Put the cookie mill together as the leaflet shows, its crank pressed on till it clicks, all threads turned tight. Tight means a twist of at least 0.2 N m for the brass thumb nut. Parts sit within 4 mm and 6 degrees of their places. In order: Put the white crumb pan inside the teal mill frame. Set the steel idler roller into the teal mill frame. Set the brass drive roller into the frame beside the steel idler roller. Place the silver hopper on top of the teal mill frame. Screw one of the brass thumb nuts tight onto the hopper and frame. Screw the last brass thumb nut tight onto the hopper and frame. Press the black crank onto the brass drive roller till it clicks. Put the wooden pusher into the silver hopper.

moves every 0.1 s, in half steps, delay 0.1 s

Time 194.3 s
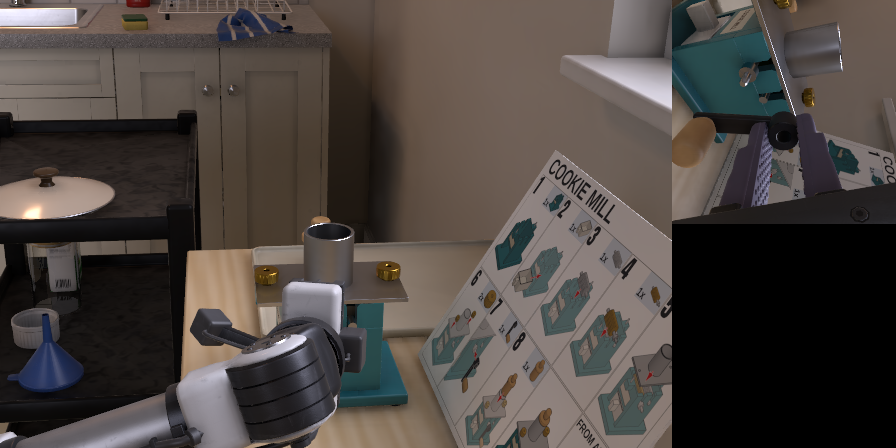C521 R500604452512523597500403523020e405614395

R495540511517476480500
R493536514519478480500
R491530518519478480500
R493526519516480481500
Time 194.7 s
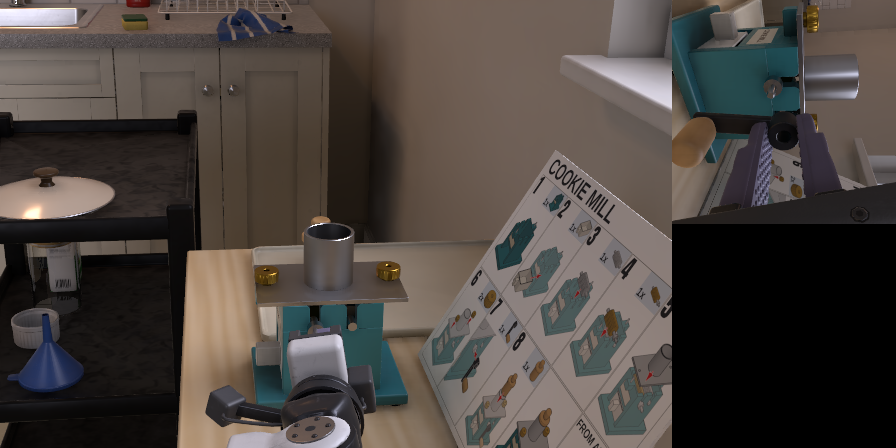C521 R498612455497508600482402507020e410620403

R495518515513484487500
R496512512509490491500
hold
R499502502501498498500
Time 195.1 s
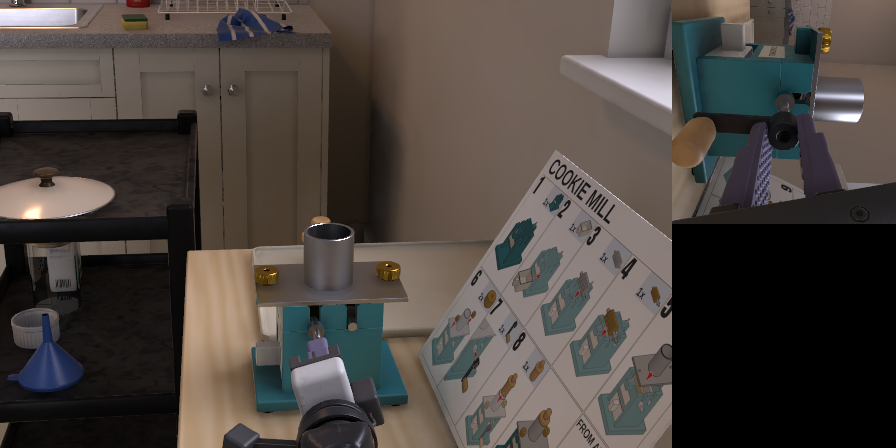C521 R497616458487500599472404496020e414623408

hold
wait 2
R500498500
R502498501
R502498501
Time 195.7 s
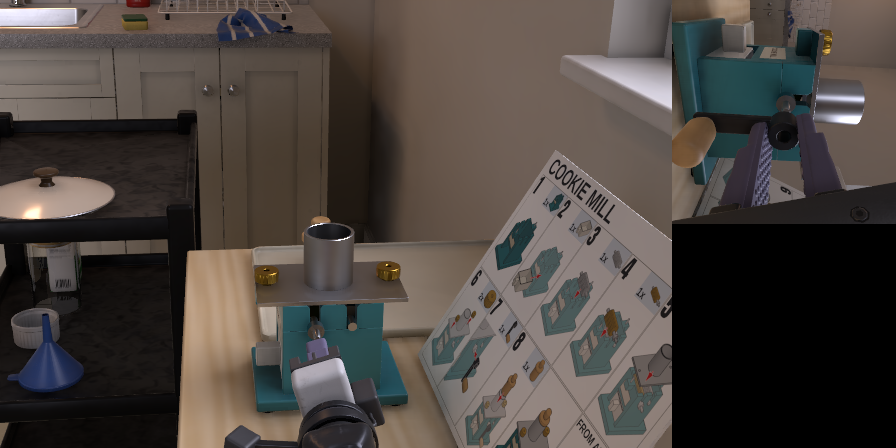C521 R497616458487500599472404496020e415623408

hold
hold
R499498506
R500498513501498498500
R498498521501496498500e504498500
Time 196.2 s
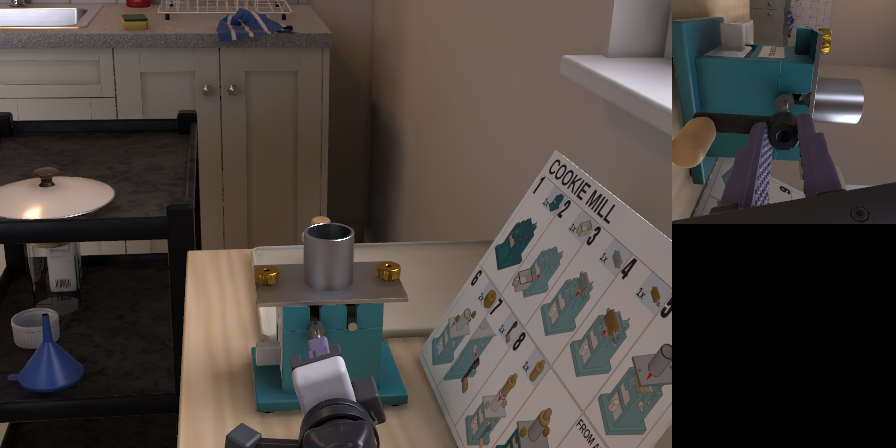C521 R497615458487500599472404496020e415623408

R498498526
R498498521
R497498519502498501500
R498500517
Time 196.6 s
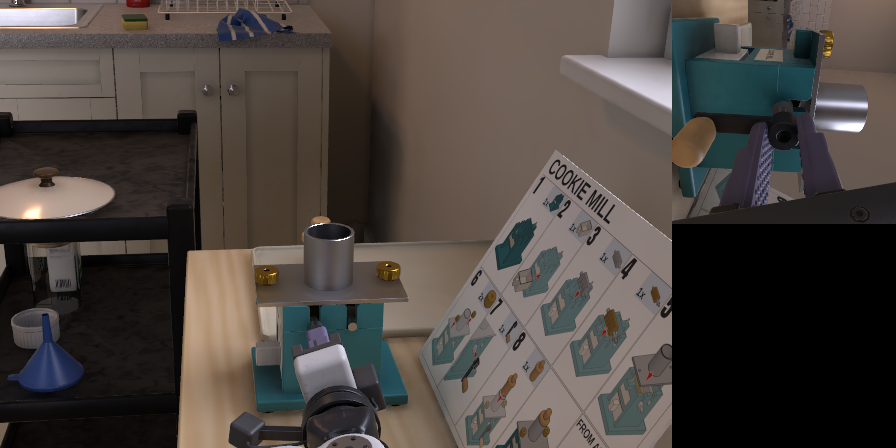C521 R497615463485500599471404495020e415623408

R499500515
R497500514
R497498514
R497498514
